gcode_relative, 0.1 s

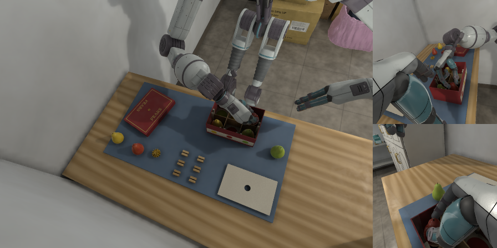R 458 216 107, -49 38 -79, 60 80 1, 10, tips 21 36 153, 24 77 155, 9 56 79. L 385 401 274, -9 -33 -94, -72 67 -17, 119, tips 21 14 152, 30 -130 154, 6 -130 154. Base. Camera 930 300 965, -30 -34 -89, -55 83 -13

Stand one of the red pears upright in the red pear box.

T1 G91 G1 X-0.6 Y-0.6 Z-4.6 A0.0 B0.0 C0.0 S0.0
